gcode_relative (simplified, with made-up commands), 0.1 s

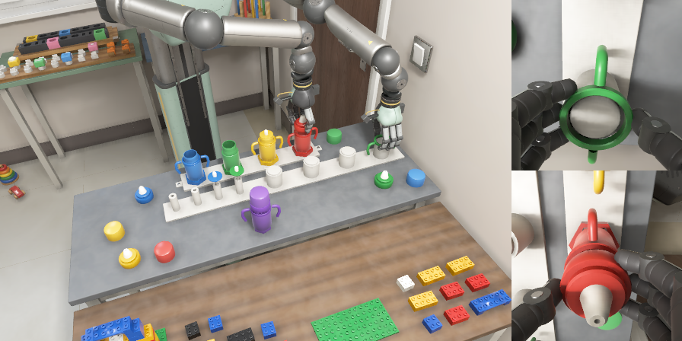R 496 127 133, -2 3 -100, -97 26 3, 50, tips 0 -35 144, 23 23 146, 0 33 147, -23 24 146. L 692 312 72, -1 0 -100, -93 36 0, 53, tips 0 36 144, 23 -25 146, 0 -35 147, -23 -28 146. Base. Camera 1294 -616 933, -61 41 -68, 61 79 -7

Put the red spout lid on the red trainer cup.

T1 G91 G1 X0.0 Y0.6 Z-0.2 A-0.2 B0.1 C-11.8 S35.9
T2 G91 G1 X0.0 Y0.0 Z0.0 A0.0 B0.0 C0.0 S38.7
